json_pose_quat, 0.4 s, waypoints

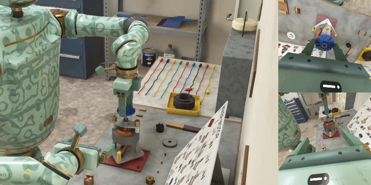R 432 -223 211, -4 95 -30, 100 4 0, 110. L 449 10 205, 0 0 -100, -2 100 0, 61. Base. Camera 818 -995 823, -27 84 -46, 95 32 2
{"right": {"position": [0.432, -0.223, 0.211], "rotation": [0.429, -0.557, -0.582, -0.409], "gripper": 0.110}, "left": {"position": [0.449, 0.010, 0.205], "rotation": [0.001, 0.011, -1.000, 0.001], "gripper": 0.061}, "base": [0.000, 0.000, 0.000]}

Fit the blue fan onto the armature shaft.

{"left": {"position": [0.449, 0.010, 0.195], "gripper": 0.043}}
